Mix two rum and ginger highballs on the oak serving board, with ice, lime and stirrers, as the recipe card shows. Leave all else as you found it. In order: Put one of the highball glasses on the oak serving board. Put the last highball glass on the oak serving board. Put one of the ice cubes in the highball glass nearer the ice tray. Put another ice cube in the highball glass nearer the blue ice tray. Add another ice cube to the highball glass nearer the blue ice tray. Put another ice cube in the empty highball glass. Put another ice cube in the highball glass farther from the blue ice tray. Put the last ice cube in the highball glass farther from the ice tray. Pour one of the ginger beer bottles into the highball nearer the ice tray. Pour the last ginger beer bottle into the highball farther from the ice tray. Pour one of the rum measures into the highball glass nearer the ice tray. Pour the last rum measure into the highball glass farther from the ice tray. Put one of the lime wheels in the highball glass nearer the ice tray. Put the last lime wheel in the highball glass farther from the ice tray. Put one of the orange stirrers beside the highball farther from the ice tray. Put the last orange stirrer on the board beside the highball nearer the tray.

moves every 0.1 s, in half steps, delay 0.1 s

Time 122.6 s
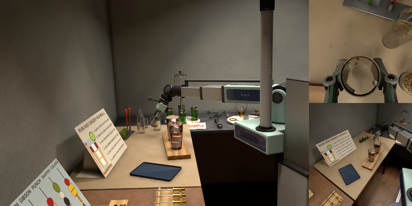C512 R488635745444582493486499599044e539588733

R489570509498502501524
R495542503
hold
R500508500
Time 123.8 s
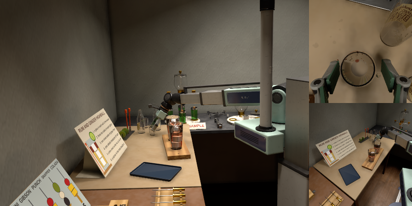C512 R490640747443582493488500599068e541590734

R486424448500512479460
R449432431498516470460
R424442426499518466460
R403452432498518464465
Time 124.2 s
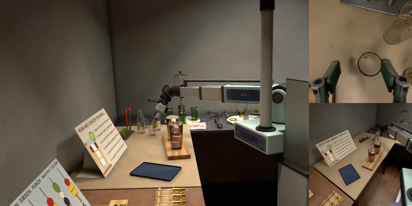C512 R487629739453588496494502600051e531577725

R390460443498518464500
R380468454498520464500
R375474465498520464500
R371484479498520464500
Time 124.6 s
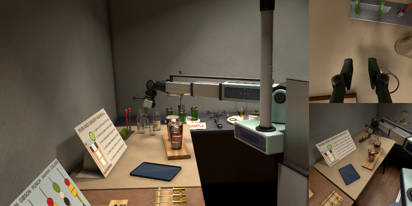C512 R470622730471596499505503600026e504568718

R367492490498518464500
R372506504500518465500
R382520513499518466500
R409532513499514475500
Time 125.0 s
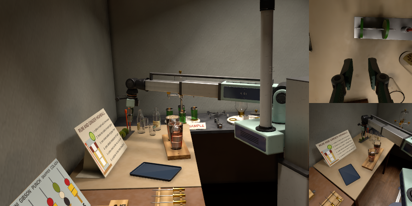C512 R449622729491600500516501599026e473567718

R438538513
R469530507500504492500
hold
hold
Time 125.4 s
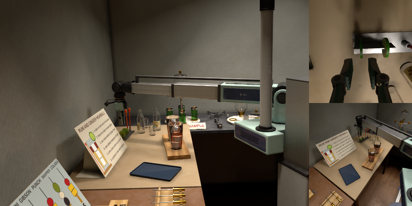C512 R439627731500600500521500598026e462571720

hold
hold
R500514500
R501530502
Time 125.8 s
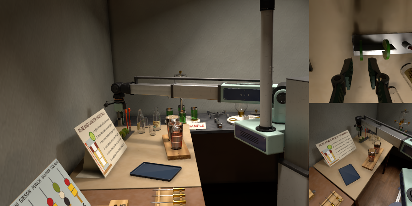C512 R439628731500600500521500598026e462571720

R503552503
R503564503
R502564501
R502554501
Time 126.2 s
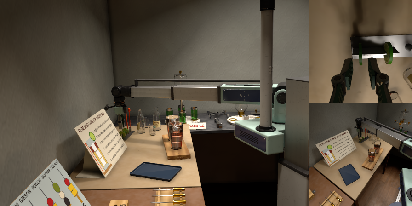C512 R440635731500600500521500598026e462579721

R500534500
hold
R500506500
R500502500500500500481
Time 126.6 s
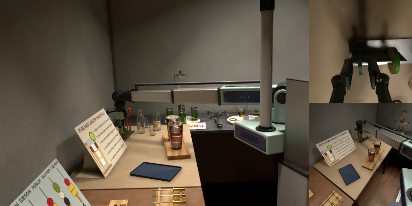C512 R440641731500600500521500598026e462583721

hold
hold
hold
hold
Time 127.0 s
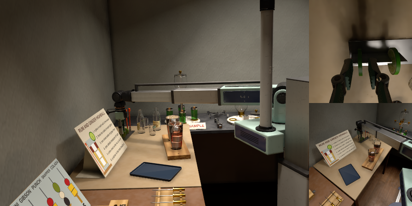C512 R440641731500600500521500598026e462583721

hold
hold
hold
hold
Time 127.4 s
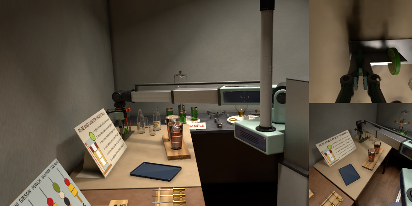C512 R440641731500600500521500598005e462583721

hold
R500478500
R503454497
R514428487
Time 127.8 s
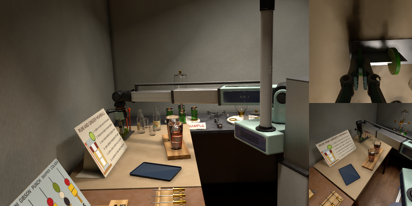C512 R440638731500600500521500598005e462581721

R529414473
R552412451
R572418432
R589428418
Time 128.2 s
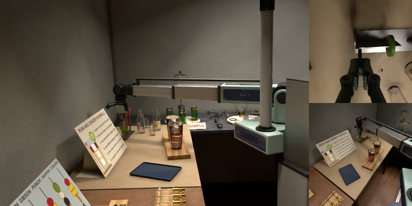C512 R446625725500600500521500598005e469569714

R597438410
R600444406
R601448403
R603452403
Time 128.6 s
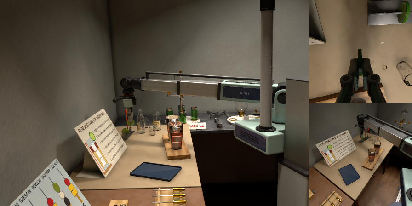C512 R462615710500600501521499598005e485560700

R605454404
R605458404
R604460401
R606462402
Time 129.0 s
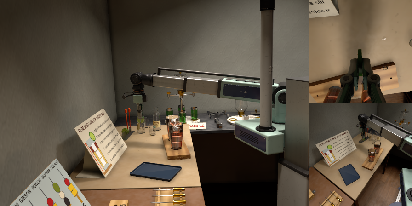C512 R477609696500600501521499598005e502554686

R606466400
R606466400
R606470400
R604472401
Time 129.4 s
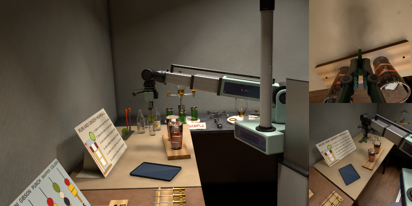C512 R494603680500600501521499598005e519550671

R600478406
R586488421
R566496440
R540502464
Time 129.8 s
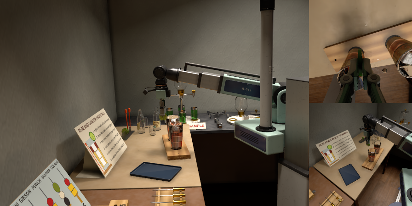C512 R509600666500600501521499598005e534548659

R520502483
hold
hold
R501500498
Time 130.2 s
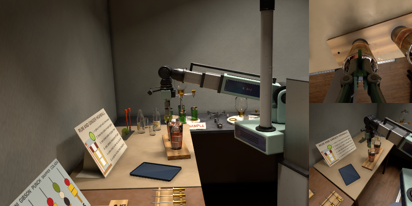C512 R512600663500600500521500598005e536548657

hold
hold
hold
R498516499
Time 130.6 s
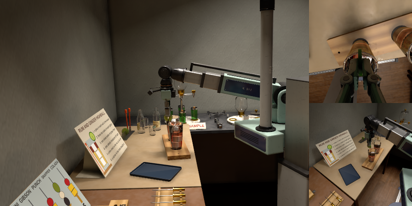C512 R513600662500600500521500598005e536548657

R499530498
R499542498
R500542500
R500538500
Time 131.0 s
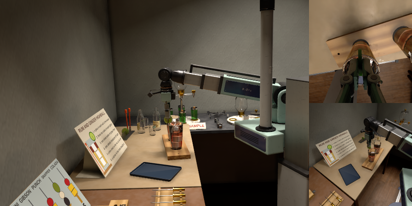C512 R512605662500600500521500598005e536553657

R500534500500500500514
R500524500
hold
hold
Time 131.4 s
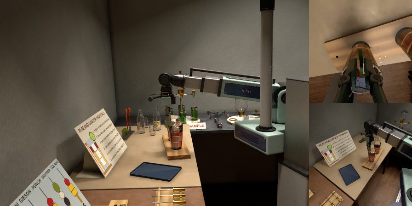C512 R512609662501600500521500598020e536557657

hold
hold
R500480500
R497460503
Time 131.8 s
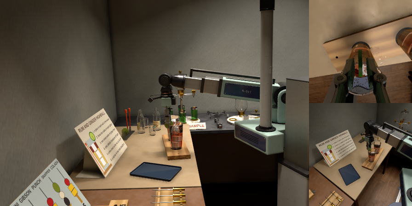C512 R512609662500600500521500598020e536556657

R484448518
R468450537
R445466565
R427484587500500500506
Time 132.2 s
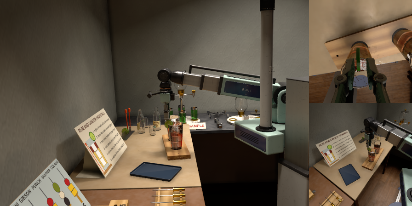C512 R510602666500600500521500598020e532550661

R416500601
R411512605
R410520607
R410524609
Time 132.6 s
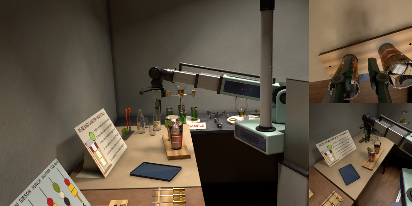C512 R496602681501600500521500598026e518550676

R410528607
R410530607
R410534607
R410536607
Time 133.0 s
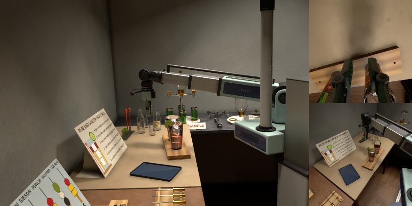C512 R482607698501600500521500598026e503554691

R413536606
R413538606
R413540606
R413540606
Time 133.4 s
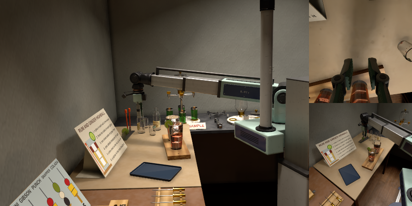C512 R468612715501600500521500598026e488559707

R413542606
R411544603
R414546600
R420548595
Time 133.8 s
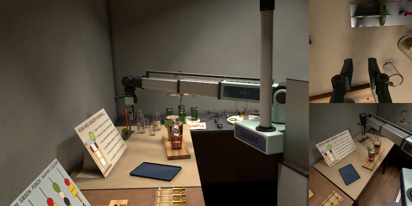C512 R452620734501600500521500598026e474565723

R436546577
R452538557
R473524536
hold
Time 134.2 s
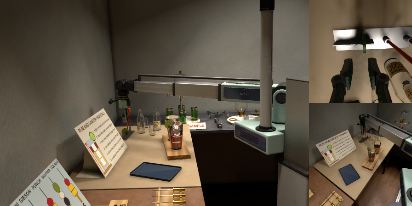C512 R444626744501600500521500598026e465570733

R494506507
hold
hold
hold
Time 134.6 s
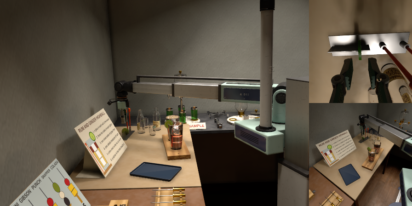C512 R442627746500600500521500598026e464571734

hold
R502514499
R502530499
R502550499500498500500
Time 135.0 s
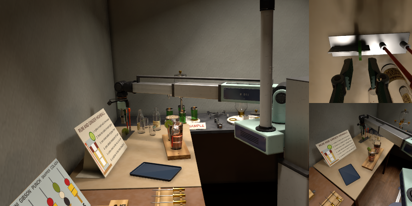C512 R443629746500600500521500598026e465573734

R501564498
R501562498
R501554498
R500534500
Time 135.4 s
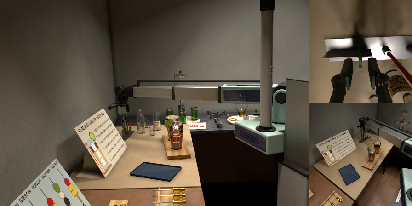C512 R443638745500600500520500598026e465581733

hold
hold
R500502500500500500481
hold
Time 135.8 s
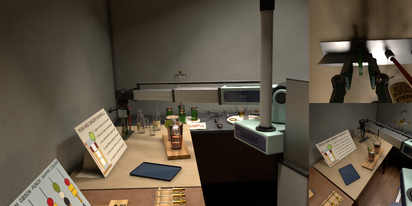C512 R443641745500600500520500598026e465583733

hold
hold
hold
hold
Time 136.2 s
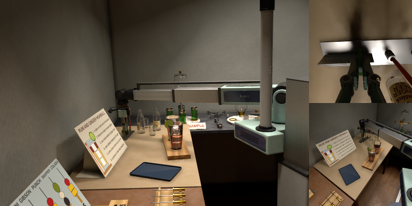C512 R443641745500600500520500598005e465583733

hold
hold
R500480500
R502458499
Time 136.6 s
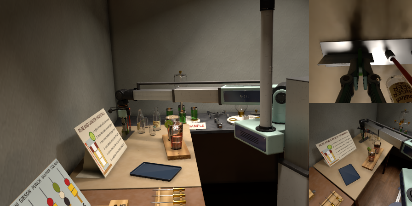C512 R443641745500600500520500598005e465583733

R513430491
R526412483
R552408465
R575412451
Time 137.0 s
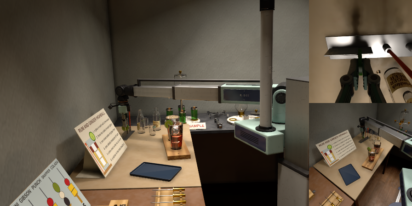C512 R445630744500600500520500598005e468572731

R593422440
R601430434
R606438431
R609444428
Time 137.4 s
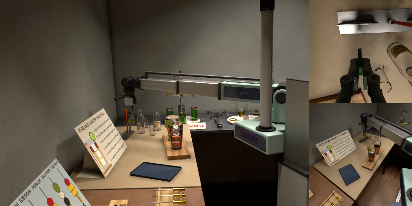C512 R462616733500600500520500598005e484561721

R609448428
R611450426
R611454426
R614456425
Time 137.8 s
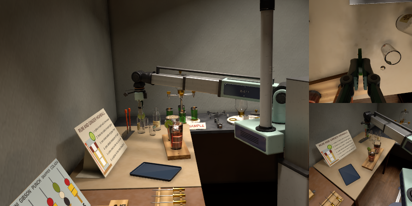C512 R477609723500600501520499598005e501554710

R614460425
R614464425
R612468424
R607474427
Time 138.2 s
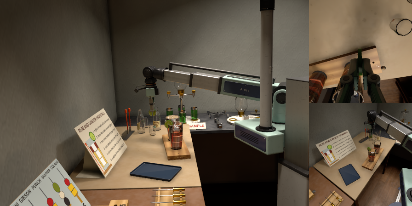C512 R495602711500600501520499598005e519549698

R590482441
R569494456
R541500474
hold
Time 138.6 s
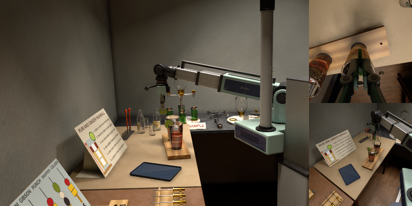C512 R509600701500600501520499598005e532548690

R508500494
hold
hold
R500500500
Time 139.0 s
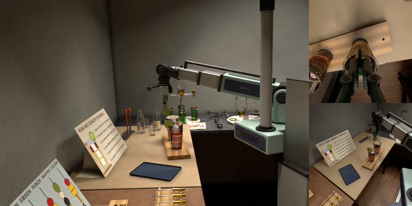C512 R511600700500600500520500598005e533548689

R500502500
R498516499
R498530499
R498540499
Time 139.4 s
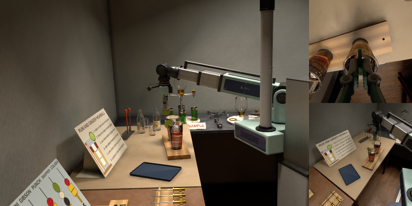C512 R511601700500600500520500598005e533550689

R500542500
R500540500
R500534500500500500514
R500524500
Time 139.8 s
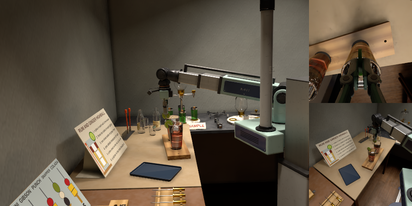C512 R511608700501600500520500598006e533555689

hold
hold
hold
hold
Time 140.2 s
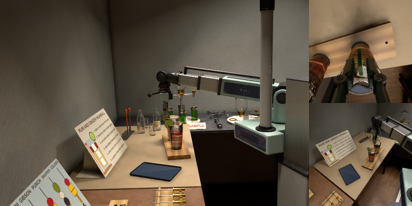C512 R511610700500600500520500598020e533556689

R500480500
R497460503
R481442515
R463436535
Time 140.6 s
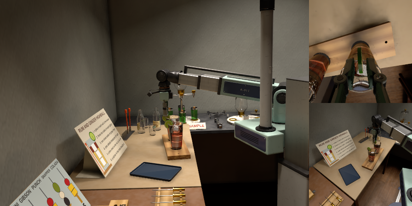C512 R510605701500600500520500598020e532552690

R437444559
R417458576500500500510
R403474588
R398486593
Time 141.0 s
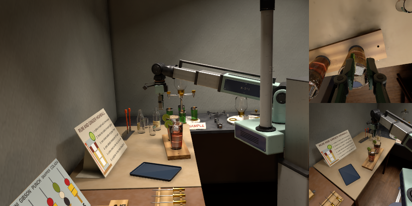C512 R501598709500600500520500598020e520545700

R395494594
R397500597
R397504597
R397506597
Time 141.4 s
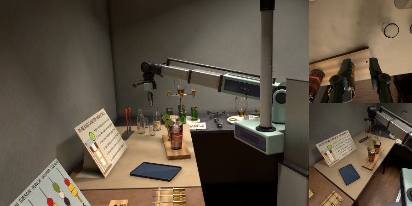C512 R484596725501600500520500598030e503544715

R395510594
R395512594
R397514595
R397518595
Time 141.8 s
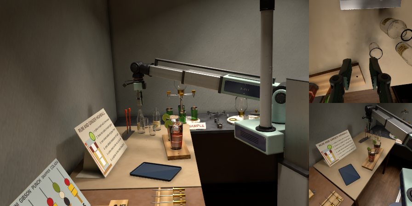C512 R467598740501600500520500598030e486545729

R400522594
R403524588
R420526573
R443524554
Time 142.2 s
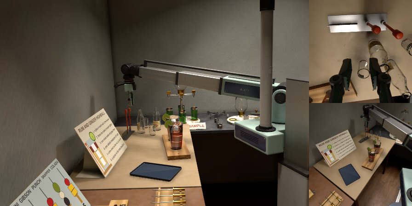C512 R451601754501600500520500598030e471548743

R466518532
hold
R494504507
hold
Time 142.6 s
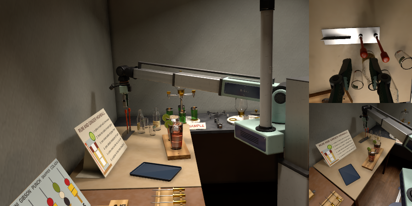C512 R446604760500600500520500598030e466550747

hold
hold
R496512507494500498500
R492524512491500495500
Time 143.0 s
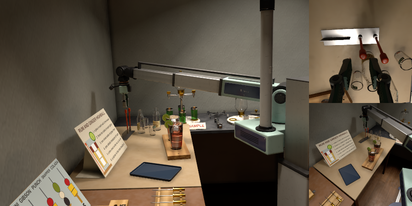C512 R445604760500600500520500598030e466551747

R490540514492500493500
R493552508493500494500
R498554501
R501550498
